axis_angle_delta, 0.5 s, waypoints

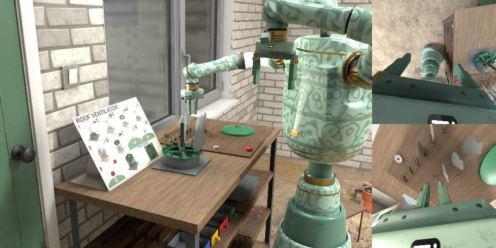R 398 -526 149, -1 -1 -100, -98 -20 1, 22. L 422 260 433, 0 0 -100, 43 -90 0, 110. Base. Camera 1010 1202 621, -30 -91 -28, -95 32 0

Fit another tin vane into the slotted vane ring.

right position: -3.3 -0.7 -3.0; rotation: 0.85 0.42 0.31 0.1
left position: 0.0 0.0 0.0
base: 0.0 0.0 0.0
